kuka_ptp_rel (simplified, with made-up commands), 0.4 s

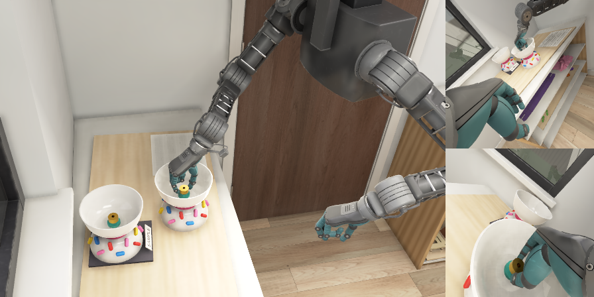R joints 38 5 -55 82 4 -78 54, 580 36 129, 0 0 -100, 100 0 0, 16, tips 14 23 125, 15 66 125, 7 44 71, -10 41 62. L joints -46 45 46 124 85 -72 -43, 320 447 212, 0 0 -100, -77 64 0, 30, tips 15 -25 124, 23 -69 126, 6 -69 125, -10 -40 66. Torso joints 458. Base. Camera 1007 1047 1183, -38 -68 -63, -89 45 4

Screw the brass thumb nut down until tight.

R: PTP_REL {A1 -0.01, A2 0.07, A3 0.02, A4 0.06, A5 0.02, A6 -0.01, A7 -0.03}
R: GRIP(12.3)
R: SET_thumb({thumb_x -16.9, thumb_y 5.8, thumb_z 0.6})
R: SET_index({index_x 16.6, index_y -5.3, index_z 0.1})
L: PTP_REL {A1 0.00, A2 -0.01, A3 -0.08, A4 0.05, A5 -0.04, A6 0.05, A7 0.06}
L: GRIP(29.9)
